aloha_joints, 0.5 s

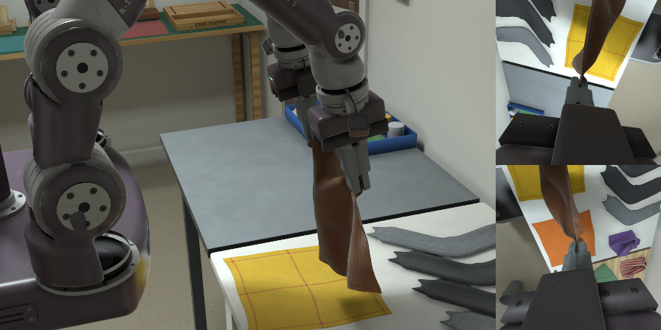R joints -9 8 18 105 -2 39 -80, 448 -136 309, 18 1 -98, 98 0 18, 4. L joints -19 8 24 96 -5 42 -68, 451 66 310, 18 0 -98, -98 0 -18, 2. Torso joints 772. Base. Camera 83 -953 766, 22 87 -43, 96 -26 -5
[-0.334, 0.138, 0.422, 1.673, -0.082, 0.739, -1.186, 0.02, -0.152, 0.143, 0.312, 1.829, -0.034, 0.678, -1.393, 0.04, 0.772, 0.000, 0.000, 0.000]

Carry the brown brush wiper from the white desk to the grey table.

[-0.334, 0.138, 0.422, 1.673, -0.082, 0.739, -1.186, 0.02, -0.152, 0.143, 0.312, 1.830, -0.035, 0.677, -1.393, 0.02, 0.772, -0.008, 0.160, -0.006]
